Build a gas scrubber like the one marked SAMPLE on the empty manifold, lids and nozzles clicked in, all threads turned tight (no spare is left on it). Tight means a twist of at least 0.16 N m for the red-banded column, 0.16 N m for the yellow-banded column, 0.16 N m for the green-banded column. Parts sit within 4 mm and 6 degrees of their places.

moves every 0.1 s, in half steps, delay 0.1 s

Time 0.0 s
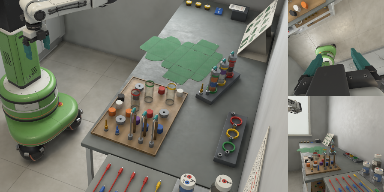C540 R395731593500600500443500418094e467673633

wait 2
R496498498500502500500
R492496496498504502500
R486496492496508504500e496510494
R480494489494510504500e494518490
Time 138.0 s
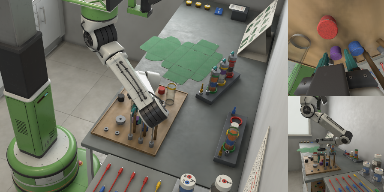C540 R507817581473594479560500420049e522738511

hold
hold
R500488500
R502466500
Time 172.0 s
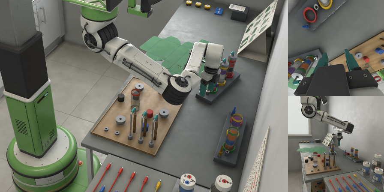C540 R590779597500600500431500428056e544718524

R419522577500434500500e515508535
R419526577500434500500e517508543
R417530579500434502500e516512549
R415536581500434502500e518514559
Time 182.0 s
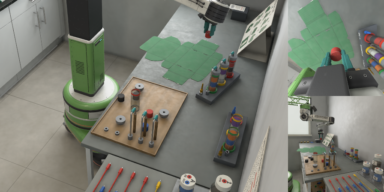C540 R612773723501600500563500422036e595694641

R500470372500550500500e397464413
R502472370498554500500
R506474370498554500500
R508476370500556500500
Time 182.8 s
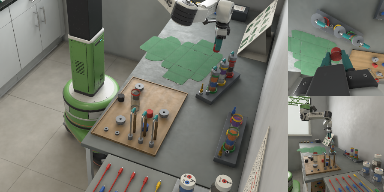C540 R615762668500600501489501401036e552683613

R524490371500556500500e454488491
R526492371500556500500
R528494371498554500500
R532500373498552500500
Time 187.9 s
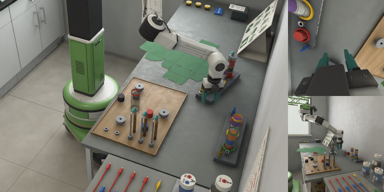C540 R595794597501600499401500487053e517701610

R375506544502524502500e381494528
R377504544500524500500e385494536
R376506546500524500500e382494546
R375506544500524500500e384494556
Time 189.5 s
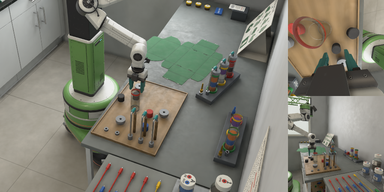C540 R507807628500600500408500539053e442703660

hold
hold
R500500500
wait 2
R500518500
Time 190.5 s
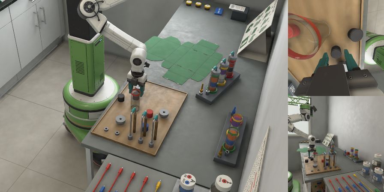C540 R507815628500600500408500539053e443709660

hold
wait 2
R500500500500500500478
hold
hold
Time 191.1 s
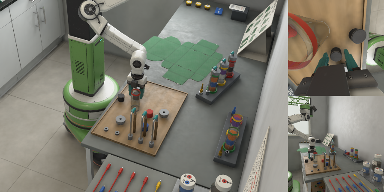C540 R507817628500600500408500539053e444711661

hold
hold
hold
hold
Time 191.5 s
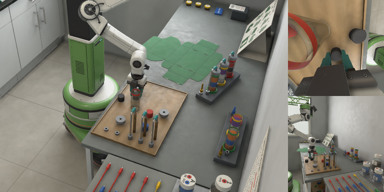C540 R507817628500600500408500539036e444711661

hold
R504488498
R510468496
R532452489
R563446480500498500500
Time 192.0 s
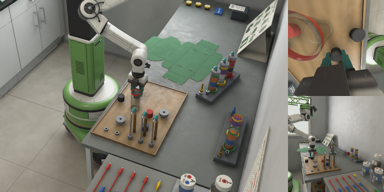C540 R509813627500600500408500539036e444709660

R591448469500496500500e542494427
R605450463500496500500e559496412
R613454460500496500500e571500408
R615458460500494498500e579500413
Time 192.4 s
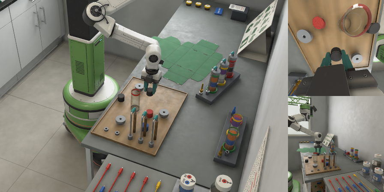C540 R528802621500600500407500537036e452707646

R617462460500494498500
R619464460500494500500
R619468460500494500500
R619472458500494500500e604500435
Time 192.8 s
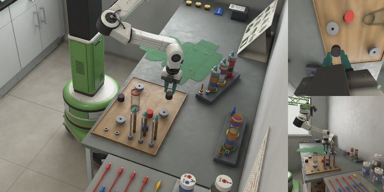C540 R553795612500600500406500533031e470708628

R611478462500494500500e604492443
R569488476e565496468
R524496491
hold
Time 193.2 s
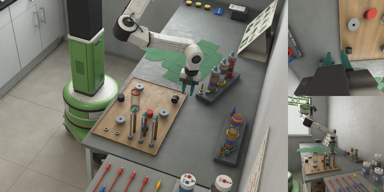C540 R571791606499600501404499530031e490708617

hold
R500500500
B493499500
B481496500
B472494500
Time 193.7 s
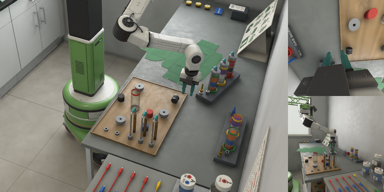C540 R571791606500600500404499530031e489708618

B473495500
B485497500
hold
hold
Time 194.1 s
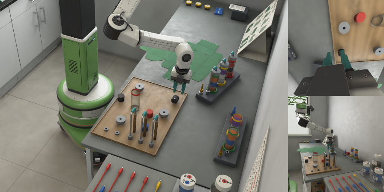C540 R560791608500600500404500530031e479708620

hold
hold
hold
hold
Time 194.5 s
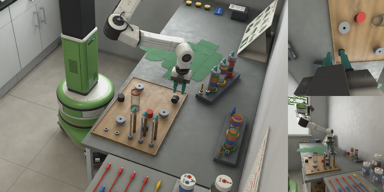C540 R561791608500600500404500530031e479708619

R482500511500500500522
R461504525502498500500
R439506538504498498500
R422508549506496498500e425496540
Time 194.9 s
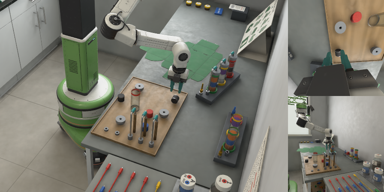C540 R555791611500600501404500529031e475708621

R408508557506496498500e410488551
R398510559506496498500e408486561
R392512551508494498500e406480569
R387512542510494498500e412470573
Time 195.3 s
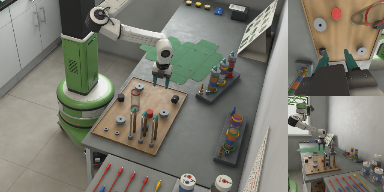C540 R535794623502600505403500526053e457706632

R383510528510494498500
R381510516510494498500
R380512504508494498500
R382516496506496498500
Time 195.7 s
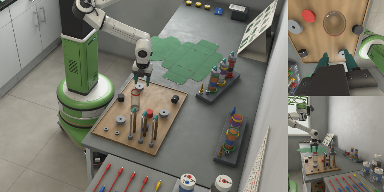C540 R511796628503599512402500522053e440699648

R392526494506496500500
R410536495506496500500e481490531
R440544496e494508514
R470542497e500520504
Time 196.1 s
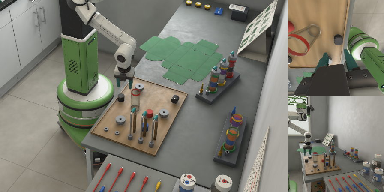C540 R490802627503599516402500519053e432694659

R490530500
R498516498
R500508500
R502506500
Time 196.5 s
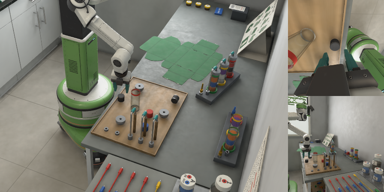C540 R487808626503599516402500519053e432698659

hold
R500500500
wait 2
R495494482498500500500
R489490460494500502500
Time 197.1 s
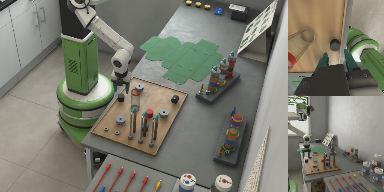C540 R487809627503599516402500519053e432698659

R482484433488500502500
R477480417484500501500
R475482409482500503500
R479488413484500503500e511490480
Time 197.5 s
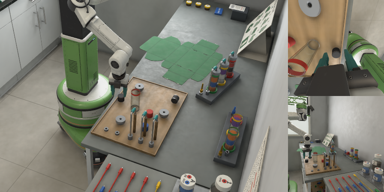C540 R484806614502600509402500519053e433696657

R484506439488500502500
R489520466494500502500
R496522486
R500514496
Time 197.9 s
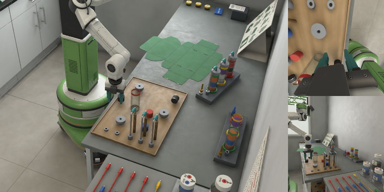C540 R480806601500600501402500519053e435697654

R498508500498500500500
R500506500
hold
hold
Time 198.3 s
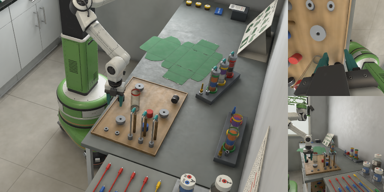C540 R480809600500600500402500519053e436699654

hold
R494516496
R490534492
R492542494e506542504
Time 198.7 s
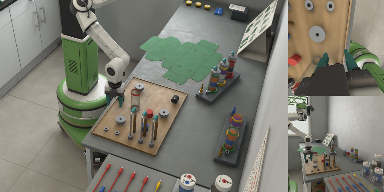C540 R479811599500600500402500519053e436700653

R498536498e504550512
R500520500e502536512
hold
hold
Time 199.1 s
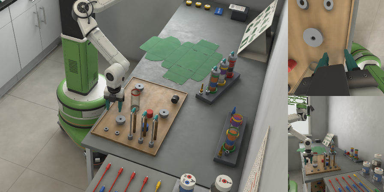C540 R479817599500600500402500519053e437709655

R500500500
R500500500500500500478
hold
hold
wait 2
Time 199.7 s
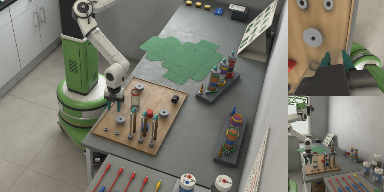C540 R479817599500600500402500519036e437709655

hold
R500496500
R500476500
R502452500
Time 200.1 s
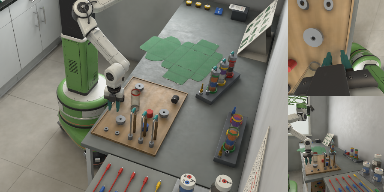C540 R479817599500600500402500519031e437709655

R510424500
R518402499500498500500
R536390497500494500500e496422488
R556392496502490500500
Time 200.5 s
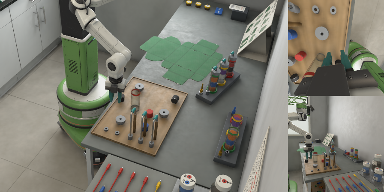C540 R482799598500600499402500518031e434699656

R580406493502486500500
R598422491500482500500
R614444492500478500500
R622462490502474500500e560482426
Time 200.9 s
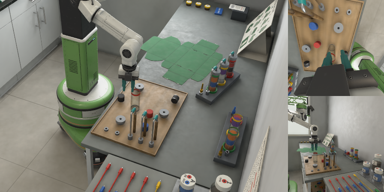C540 R499781597500600500400500507031e438687649

R626478490502472500500e571494422
R628486488500470500500e581500423
R628492490500468500500e586508427
R628494488500468498500e590510433
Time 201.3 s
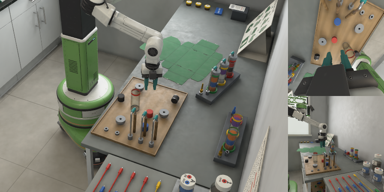C540 R526776595499600500401499485031e453685633

R628504490500468498500e598518437
R628506490500466500500e608518441
R628510490500466500500e612518450
R628514490500468498500e609522460
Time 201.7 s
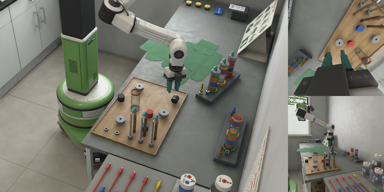C540 R554777593499600501408500462031e474688619

R626520488498470498500e613528468
R626524490498472500500e619530476
R624530490500474500500e623528484
R622536490500476500500e622534494
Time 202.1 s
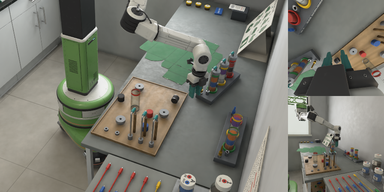C540 R581781590500600500418500443031e499693612

R612542490498478498500e612540504
R598546491498482498500e602538511
R566548494498490500500
R538544495498494500500
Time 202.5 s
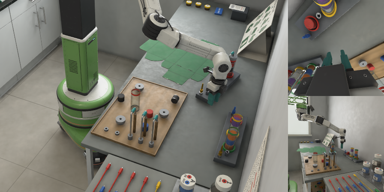C540 R603791589500600501427500431031e524701612

R514528496
hold
hold
hold
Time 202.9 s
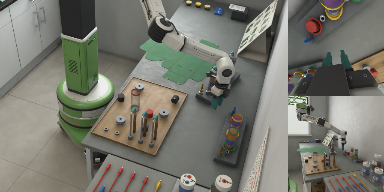C540 R606796588500600500428500430031e530705614

hold
hold
B505501500
B514502500
B521502500
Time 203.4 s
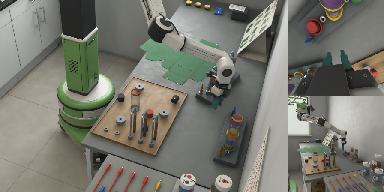C540 R607795588500600500428500430031e531705614

B523502500
B520502500
B512502500
hold
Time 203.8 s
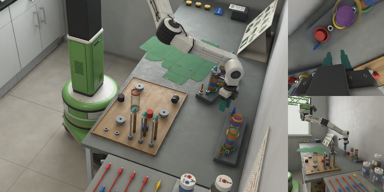C540 R617796585500600500428500430031e540705611

hold
hold
hold
hold
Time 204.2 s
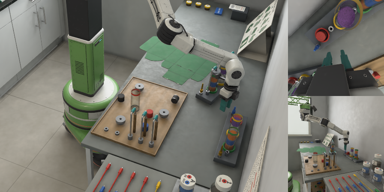C540 R617796585500600500428500430031e540705611

R520496499500504500500
R544494497500508500500
R570492496500512500500
R580494493500514500500
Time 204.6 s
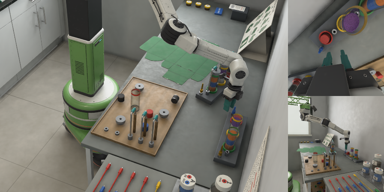C540 R623795585500600500426500433031e545706612

R566508494500512500500
R542526497500508500500
R518526499e531512517
R506514500
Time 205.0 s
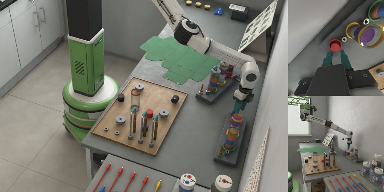C540 R635798584500600500421500439031e561710618

R500506498
R498506498
hold
hold
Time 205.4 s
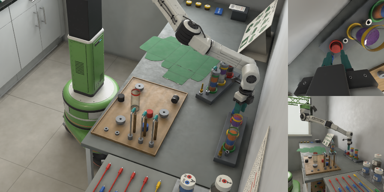C540 R635800584500600500421500439031e563711619

hold
R484484503500500500522
R464468507
R430466510
R401478517500498500500e383472460
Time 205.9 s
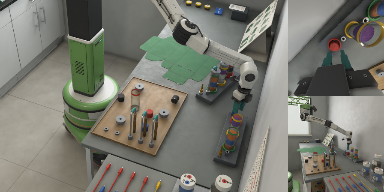C540 R632797584500600500421500439031e557708616

R379490522500496500500e369472466
R371494524500496500500e365478478
R367500526502496500500e364486490
R367500524502496500500e370484500
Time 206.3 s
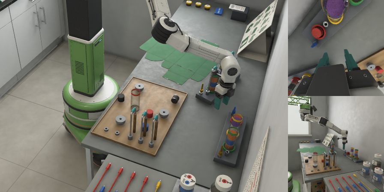C540 R608793588500600499422500437053e531703609

R367502524502496500500e372486510
R367500522502496500500e375480518
R367502522500496500500e381480526
R369504524500496502500e385480534
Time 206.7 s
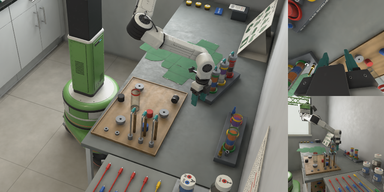C540 R580793593501600500424501435053e503700611

R377514522502496502500e397488539
R391526520502496500500e415500539
R424538514
R458542509
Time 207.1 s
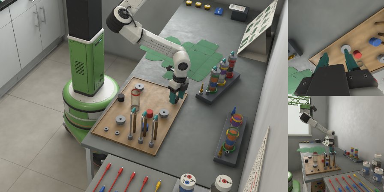C540 R555796598500600500426500433053e481697619

R484530503
hold
hold
hold
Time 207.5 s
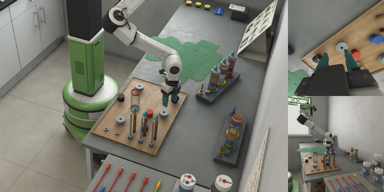C540 R549802599501600500426501433053e477701621

B496501500
B486504500
B475507500
B474508500
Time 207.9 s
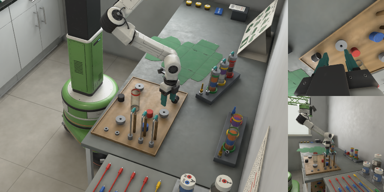C540 R546802601500600500426500433053e476701623

B484505500
R502502498
hold
hold
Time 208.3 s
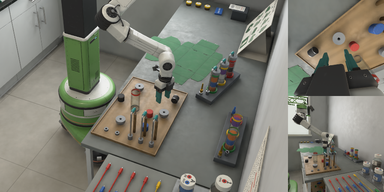C540 R541802605500600500426500433053e470701628

hold
hold
R498476502
R492452508500504500500
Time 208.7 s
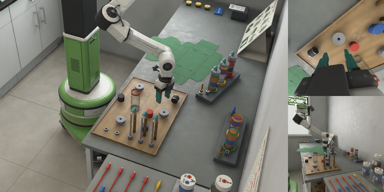C540 R541802605500600500426501433053e470701627

R473432523500510500500
R453426542500520500500
R428438562500534500500e422454555
R410460573500546500500e410470575
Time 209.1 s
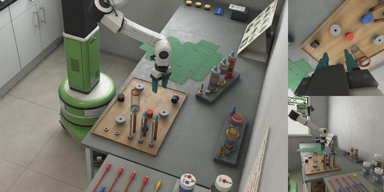C540 R534788611501600500419500441053e462692632

R394488569502554500500e403490595
R384510552502558500500e409508605
R381532528500558502500e423516604
R384550508500552502500e441524592
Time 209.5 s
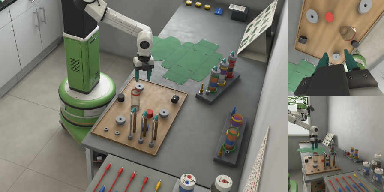C540 R511787624500600500403500477053e442689651

R392564496500542500500e460530575
R406570493500534500500e472540561
R438570496500520500500e487546538
R466560499500510500500e500540514
